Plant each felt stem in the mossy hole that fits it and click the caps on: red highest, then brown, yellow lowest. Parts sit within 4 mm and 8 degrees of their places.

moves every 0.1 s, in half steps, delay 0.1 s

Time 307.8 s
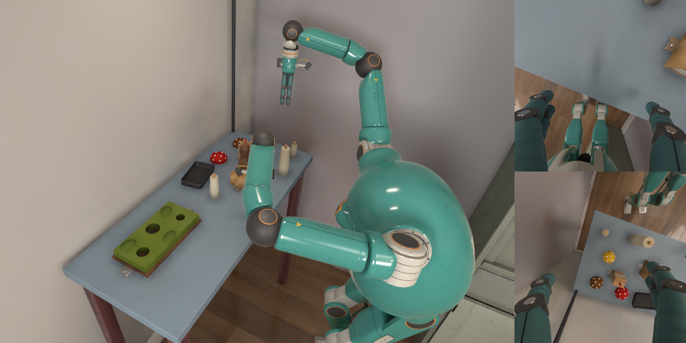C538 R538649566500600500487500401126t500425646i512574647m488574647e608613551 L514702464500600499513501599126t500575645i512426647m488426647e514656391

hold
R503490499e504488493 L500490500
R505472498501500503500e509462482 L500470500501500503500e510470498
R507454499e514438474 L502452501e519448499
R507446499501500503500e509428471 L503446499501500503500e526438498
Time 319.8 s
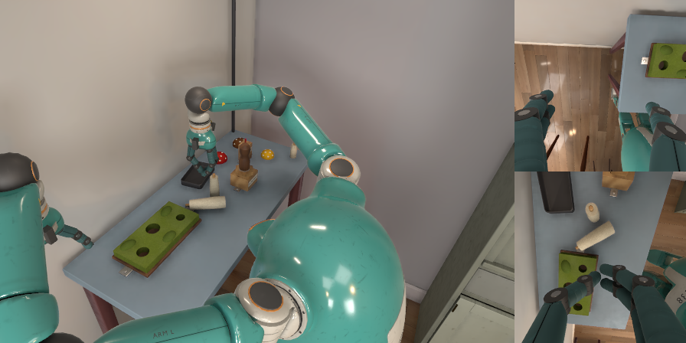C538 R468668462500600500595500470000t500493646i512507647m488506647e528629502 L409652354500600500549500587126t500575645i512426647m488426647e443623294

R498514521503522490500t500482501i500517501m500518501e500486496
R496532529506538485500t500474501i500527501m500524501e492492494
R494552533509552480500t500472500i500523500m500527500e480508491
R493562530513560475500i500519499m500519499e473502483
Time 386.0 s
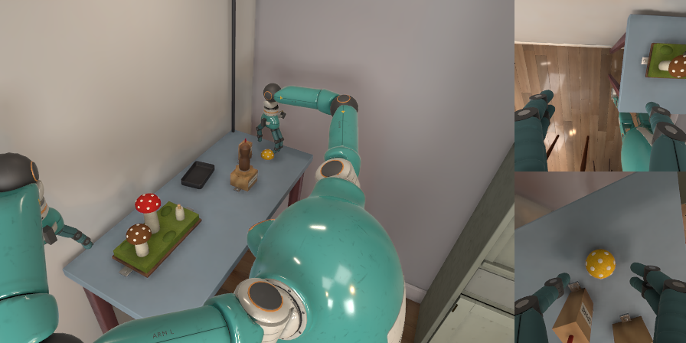C538 R525705559500600500567500426086t500448645i512551646m488551647e583638513 L409652354500600500548500587126t500575645i512426647m488426647e443623294

R500530500i500494500m500495500
R500528500t500502500i500494500m500495500
R500526500i500494500m500495500e495498502
R500526500t500501500m500495500e496500500
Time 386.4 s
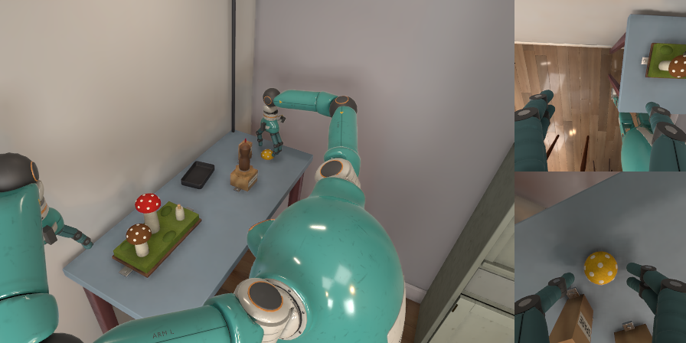C538 R525711559500600500567500425073t500454645i512543646m488545647e582639513 L409652354500600500548500587126t500575645i512426647m488426647e443623294

R500520500t500502500i500495500m500495500
R502518501t500505500i500495500m500495500
R500514500t500505500i500495500m500495500
R500510500t500505500i500495500m500495500
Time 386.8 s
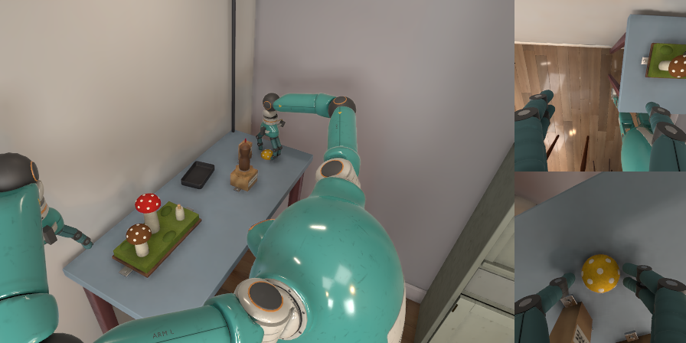C538 R525715559500600500567500425066t500456645i512538646m488540647e582640513 L409652354500600500548500587126t500575645i512426647m488426647e443623294

Rt500505500i500495500m500495500
Rt500505500i500495500m500495500
Rt500505500i500496500m500495500
Rt500501500i500500501m500495500
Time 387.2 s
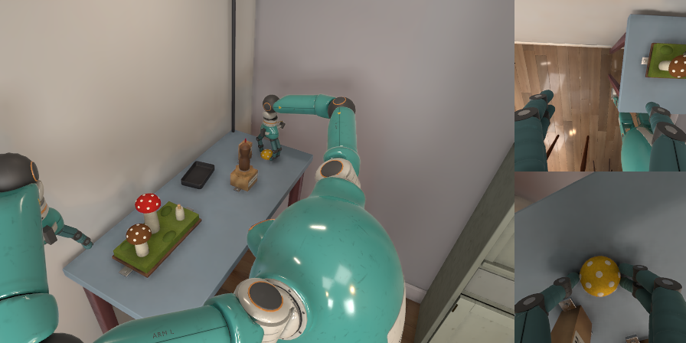C538 R525717559500600500567500425054t500462645i512533646m488534647e582640513 L409652354500600500548500587126t500575645i512426647m488426647e443623294

Rm500499500
Rt500510499i500493499m500493499
R500496500t500520496i500485497m500486497
R500480500t500527493i500480495m500480495
R498460499
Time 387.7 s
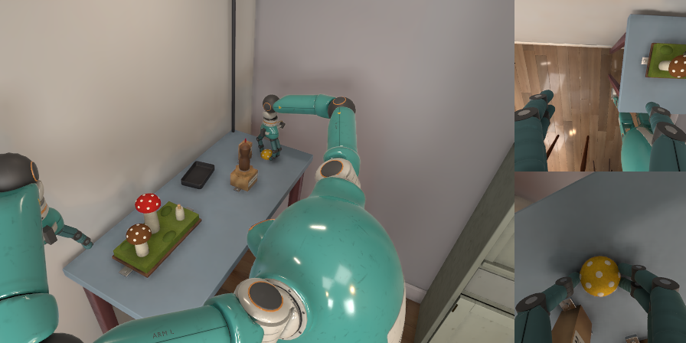C538 R525716559500600500567500425051t500464645i512532647m488532647e582640513 L409652354500600500548500587126t500575645i512426647m488426647e443623294

R496432495t500526492i500479494m500478494
R492412489
R486402479499500497500
R478404470i500480495
